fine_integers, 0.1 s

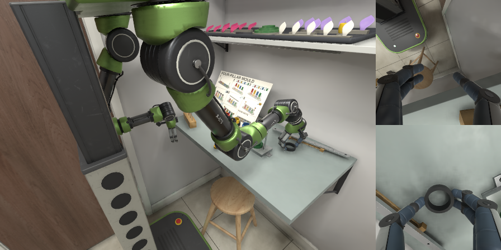R 689 -203 881, 0 0 -100, -90 43 0, 49, tips 0 -33 145, 12 33 147, -12 33 147. L 272 270 859, 10 3 -99, 46 89 7, 56, tips 0 37 145, 12 -36 147, -12 -37 147. Base. Camera -102 -568 1484, 42 74 -52, 84 -53 -8
68922,-20297,88129,-16767,26544,-33,4853,0,-3263,14494,1152,3323,14657,-1151,3275,14667,27172,27025,85934,7206,29663,775,5641,0,3715,14504,1152,-3612,14660,-1151,-3659,14661,0,0,0

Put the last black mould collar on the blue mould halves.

68919,-20273,89936,-16767,26542,-34,3380,0,-2235,14268,1152,2345,14472,-1151,2293,14479,27161,27024,85928,7205,29658,777,5661,0,3739,14507,1151,-3645,14664,-1151,-3613,14658,-10,2,1
